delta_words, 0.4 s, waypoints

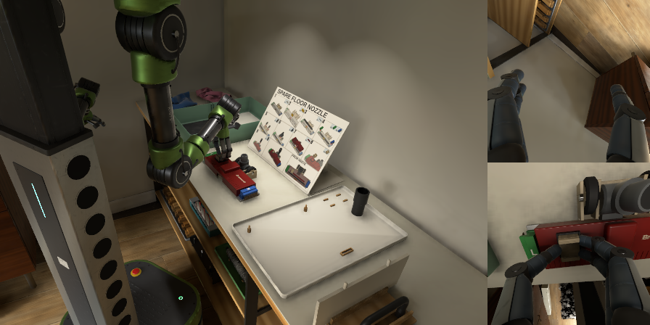R -76 688 1144, 3 100 -4, 53 -5 -85, 23, tips 0 -19 143, 12 21 146, -12 21 146. L -667 676 1287, -13 88 46, -53 33 -78, 126, tips 0 75 145, 12 -74 147, -12 -74 147. Base. Camera 1529, 1 53 85, 100 -2 0

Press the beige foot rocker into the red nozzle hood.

R down 13 close 15t500528486i500476491m500475491 L right 0 tipaway 0 B500500500
